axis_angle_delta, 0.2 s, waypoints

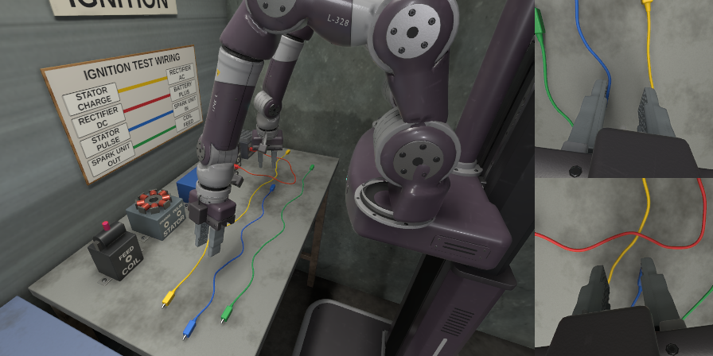R 432 -136 89, 9 -21 -97, -91 -41 0, 33. L 406 267 90, 10 19 -98, 96 -29 4, 33. Base. Camera 120 619 535, 32 -79 -53, -92 -39 1

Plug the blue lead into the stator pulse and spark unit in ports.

right position: -1.4 2.0 -0.1; rotation: -0.06 -0.06 -1.00 8.5; gripper: 3.6
left position: -1.7 5.1 0.0; rotation: 0.20 0.08 0.98 9.7; gripper: 3.6
base: 0.0 0.0 0.0
